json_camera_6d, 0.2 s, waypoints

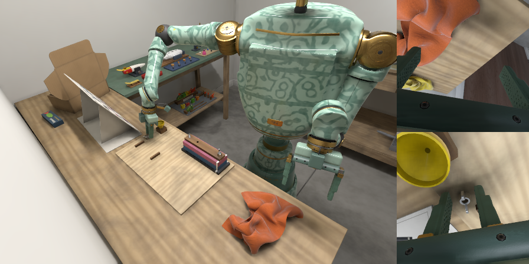R -237 7 1053, -11 83 54, 49 52 -70, 32. L 312 160 623, -14 95 29, 87 25 -42, 110. Base. Camera 677, -7 -78 -62
{"right": {"position": [-0.237, 0.007, 1.053], "rotation": [0.866, -0.188, 0.462, 0.488, 0.518, -0.703], "gripper": 0.032}, "left": {"position": [0.312, 0.160, 0.623], "rotation": [0.467, -0.193, 0.863, 0.874, 0.250, -0.417], "gripper": 0.110}, "base": [0.000, 0.000, 0.000]}

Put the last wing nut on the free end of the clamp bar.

{"right": {"position": [-0.241, 0.009, 1.052], "rotation": [0.870, -0.230, 0.436, 0.488, 0.522, -0.700], "gripper": 0.032}, "left": {"position": [0.312, 0.160, 0.623], "rotation": [0.467, -0.193, 0.863, 0.874, 0.250, -0.417], "gripper": 0.110}, "base": [0.000, 0.000, 0.000]}
